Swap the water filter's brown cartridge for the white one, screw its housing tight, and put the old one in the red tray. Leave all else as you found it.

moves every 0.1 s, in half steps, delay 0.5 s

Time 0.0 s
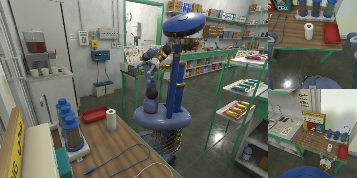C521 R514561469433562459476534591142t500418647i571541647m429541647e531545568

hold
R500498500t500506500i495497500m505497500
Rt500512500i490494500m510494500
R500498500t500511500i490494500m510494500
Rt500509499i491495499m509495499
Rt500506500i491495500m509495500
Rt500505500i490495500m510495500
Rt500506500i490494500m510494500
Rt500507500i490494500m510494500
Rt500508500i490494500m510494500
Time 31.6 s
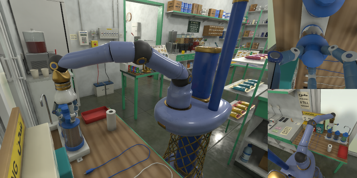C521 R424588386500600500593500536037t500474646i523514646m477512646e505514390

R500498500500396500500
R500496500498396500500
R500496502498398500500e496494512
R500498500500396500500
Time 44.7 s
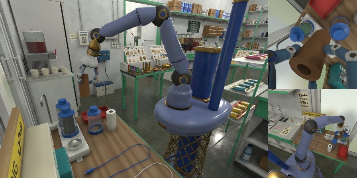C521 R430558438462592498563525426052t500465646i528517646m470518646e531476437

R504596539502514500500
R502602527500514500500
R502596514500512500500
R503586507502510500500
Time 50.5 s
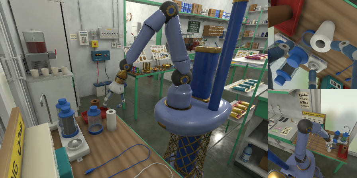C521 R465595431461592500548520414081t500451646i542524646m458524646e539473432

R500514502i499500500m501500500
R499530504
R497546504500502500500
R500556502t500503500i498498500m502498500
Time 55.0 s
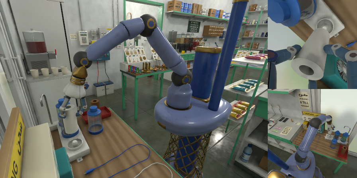C521 R424586386466593490570518431051t500467646i529517646m470518646e511490421

hold
hold
R500504502499500496500
R498508502499500494500
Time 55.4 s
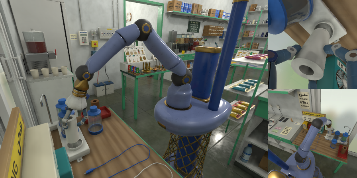C521 R424596386466593489571518432051t500467646i529517646m470518646e508493420

R498512502
R500514500
R502514500
R500516500
R500516500
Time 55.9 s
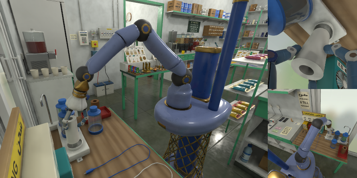C521 R424597386467594489571517432051t500467646i529517646m470518646e507494421

R500516500
R500518500
R500518500
R500512500
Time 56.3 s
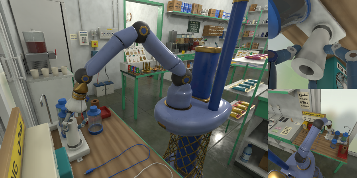C521 R424600386468594489571516432051t500467646i529517646m470518646e505496421

R500508500
R500506500
R500506500
hold
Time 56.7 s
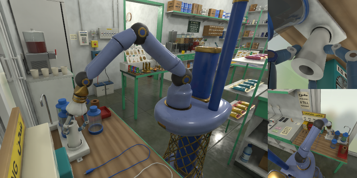C521 R424604386468594489572516432051t500467646i529517646m470518646e504498420

hold
R498500500
hold
hold
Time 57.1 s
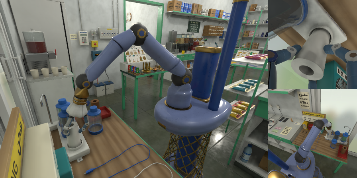C521 R424605386468594489571516432051t500467646i528517646m470518646e503498420

hold
R500500500
hold
hold
hold
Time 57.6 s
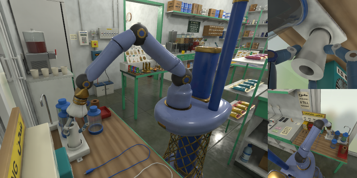C521 R424605386468594489571516432051t500467645i528517646m470518646e504498420

hold
R498504500500498500500t500513496i483490494m517489494
R498506500t500501500i499500500m501500500
Rt500499500i501500500m499500500
R498504500t500499500i501500500m499500500
R498500500t500498500i501500500m499500500
R500494502t500500499i499500500m501500500
R500484502t500494500i505503500m495503500
R500470500t500490501i511506500m491505500
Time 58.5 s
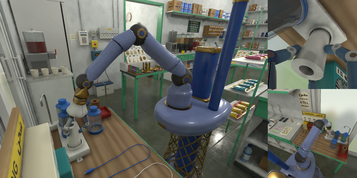C521 R424605386468594488572516433054t500466646i530518646m469519646e503498420

R500446500t500490501
R502428500502498498500i506503500m495502500
R503418507505492495500i501500500
R504420517507486491500
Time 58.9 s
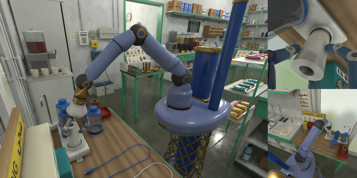C521 R424605386468594488572516433057t500464645i531519646m468519646e504498420

R512442542510480485500
R521470566512478484500
R528494585511478483500
R533506596511476481500t500503500i498499500m502499500
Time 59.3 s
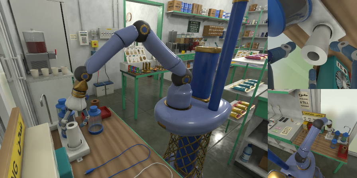C521 R424592386469594489573516434078t500454646i541524646m460523646e509492423

R534512600511476481500t500505500i496497500m504498500
R533514596509478483500t500505500m504498500
R528512583508482485500t500505500i496498500m504498500
R522510568506484487500t500501500i499500500m501500500
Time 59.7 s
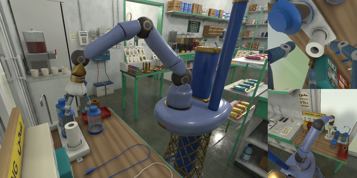C521 R428582397479598493583514446077t500453646i541523646m459523646e511489430

R514518544504488488500t500507498i490495498m510494498
R509524523503490492500t500501500i498499500m502499500
R503516508t500507499i492495499m508495499
R502504502502498498500t500498501i502501501m498501501
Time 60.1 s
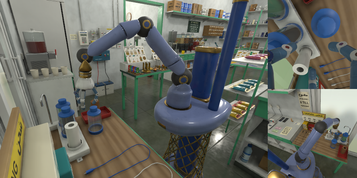C521 R436584418493600497592506462069t500458646i537521646m463522646e512488439

hold
hold
R502512500t500500501i501501500m499501500
R504526501t500502500i498499500m502499500
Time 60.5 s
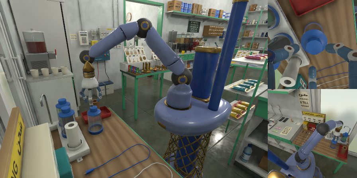C521 R439589427500600499595500470058t500462646i532519646m468519646e510490442

R504534501t500503499i496497499m504497499
R502536500t500511497i486492496m514492496
R500532500t500504500i497498500m503498500
R500524500t500503501i498499501m502499501
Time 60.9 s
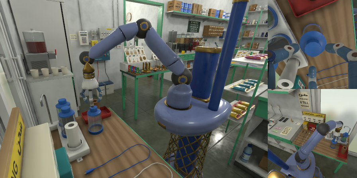C521 R439589427500600500596500471061t500461646i533519646m467519646e510491442

R500512500t500502501i504502502m496503502
hold
R500500500t500504500
Rt500504500
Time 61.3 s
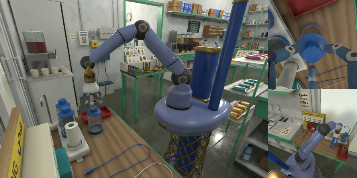C521 R440596427500600500596500471044t500468645i525514644m475515645e507493442

Rt500499500i499500500m501499500
Rt500508497i487493496m513492496
Rt500518492i475486488m525485488
Rt500525488i470483482m531482482
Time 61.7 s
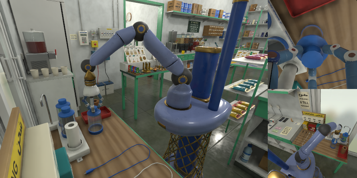C521 R440599427500600500596500470047t500471646i528516646m472517646e507494442

R500496500i472484483
R500486500i473484484m529483483
R500472500m528483483
R500454500500498500500
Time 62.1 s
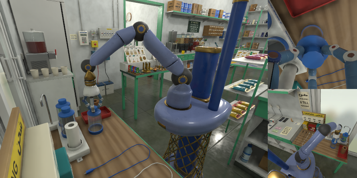C521 R440599427500600500596500470038t500474645i523513645m476514645e507494442

R500436500500494500500
R499416496500492500500
R497406492500490500500
R492402483500488500500
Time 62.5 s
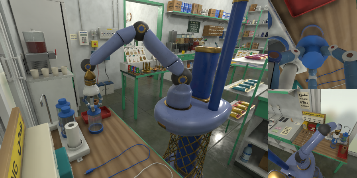C521 R440596427500600500596500471037t500475645i523513645m476514645e508493442

R488404472500488498500
R484410459500488498500
R479418446498486500500
R475428434498486500500
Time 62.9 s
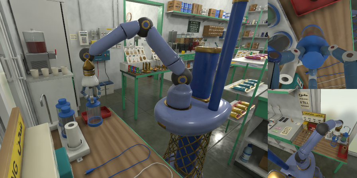C521 R439579426499600500597501476037t500475645i523513645m476514645e514487441

R472440427500488500500
R467454418500488500500
R466466414500488500500
R468478416500490500500i472486484m528482483
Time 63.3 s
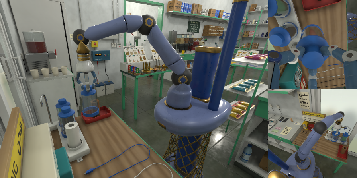C521 R436559418500600500599500486037t500475645i523513645m476514645e514487438

R473490423500492500500
R478514440500492500500
R484536457500490500500
R491540477
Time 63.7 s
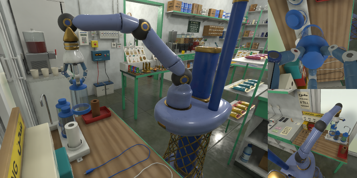C521 R429548400500600500600500495037t500475645i523513645m476514645e505495427

R497532492500496502500
R500518500
hold
hold
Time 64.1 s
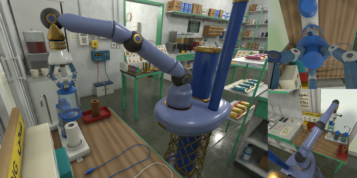C521 R424551387501600500600499502037t500475645i523513645m476514645e497508416

hold
R502512502500498500500
R502528502500496500500
R500548500498490500500
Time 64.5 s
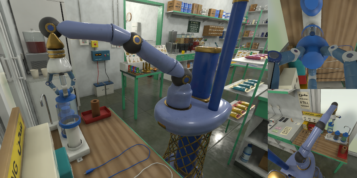C521 R424556386500600500600500504037t500475645i523513645m476514645e497507417

R500564500498482500500i473485485m528482483
R500580500500478500500
R502588500500476500500
R502580500500480500500
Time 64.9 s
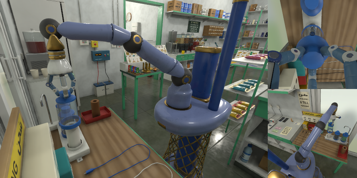C521 R424559386500600500600500505037t500475645i523513645m476514645e498506418

R502560500500488500500
R500538500
R500524500
R500516502
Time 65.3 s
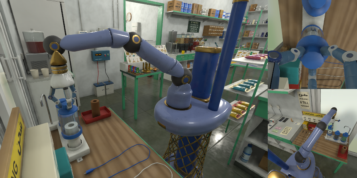C521 R424576386501600500598499521037t500475645i523513645m476514645e496507421

R500512502
R500508500500500502500
R502504500
hold
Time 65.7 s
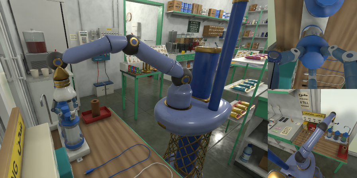C521 R424586386501600500597499526037t500475645i523513645m476514645e495510421

hold
R500504500500512500500
R500504500500526500500
R500504500500544500500
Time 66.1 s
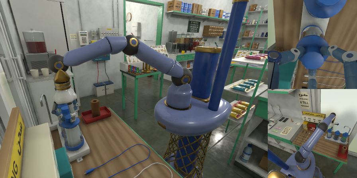C521 R424588386500600500597500526037t500475645i522513645m476514645e495510422

R500504500500564500500
R502504500500586498500
R502504500500602498500
R502504500502610500500
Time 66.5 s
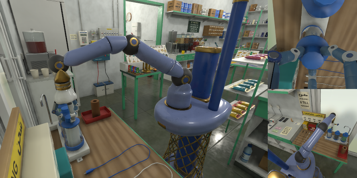C521 R424588386500600500599500517037t500475645i523513645m476514645e495509421

R502504498502610500500
R502504498500610500500
R502504498500612498500
R502504498502612498500
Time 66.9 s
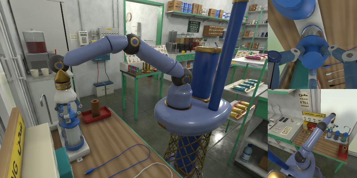C521 R424588386500600499591500458037t500475645i523513645m476514645e496508419

R500504498502610500500
R500504498500610500500
R500504498500612500500
R500504498500612498500
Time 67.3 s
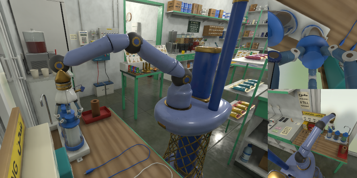C521 R424588386500600500530500405037t500475645i523513645m476514645e498507415

R498504498500610498500
R498504498502610500500
R498504498502610500500
R498504498500610500500
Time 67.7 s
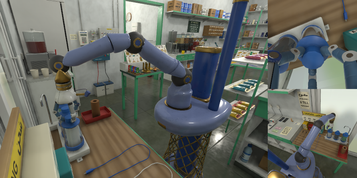C521 R424588386500600500450499413037t500475645i523513645m476514645e499506411

R498504498500610500500
R498504498502610500500
R496504499502612500500
R496504499500610500500m527481483
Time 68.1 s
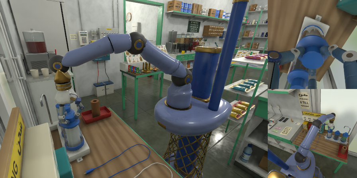C521 R424588386500600500403500478037t500475645i523513645m476514645e501507407

R496504499500612500500
R498504500500612500500
R498504502502612500500
R498504502502610500500
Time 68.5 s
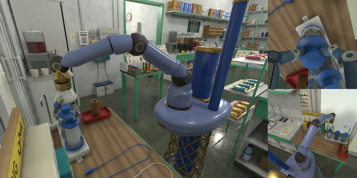C521 R424589385500600500418500557037t500475645i523513645m476514645e502508402

R498504502500610500500
R498504502500610500500i475485486m528482483
R500504502502610500500
R500504502502610500500
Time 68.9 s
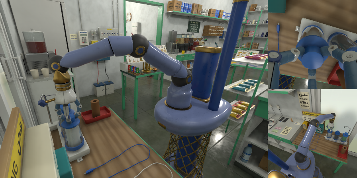C521 R424589385500600500487500599036t500475645i522513645m476513645e502510399

R500504502500608500500
R500504502500586500500
R500504502500560498500
R500504500500532498500
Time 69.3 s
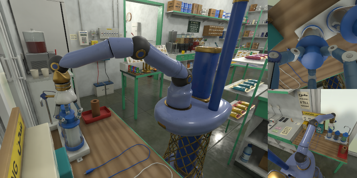C521 R424589386500600500563500578036t500475645i522513645m476513645e503511395

hold
hold
R500502500t500518492i480489490m522485488
R500500500500496500500t500506498i493496498m508495497
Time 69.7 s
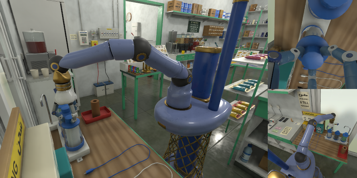C521 R424589386500600500597500524036t500475645i522513645m476513645e504513393

R500498498500490500500t500499500i500500501m500500501
R502496498500480500500t500499500i501500500m499500500
R500496498500456500500t500499500i501500500m499501500
R500498498500432500500t500499499i502500499m499501499
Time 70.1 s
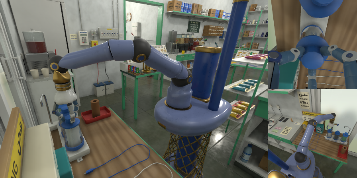C521 R424589386500600500598500520037t500475645i523513645m476514645e504513393

R500500500500412500500t500497499i502500499m498502499
R500500500500398500500i502500499m499501500
R500498500498394500500
R500498500498392500500t500498501i502501501m499501501
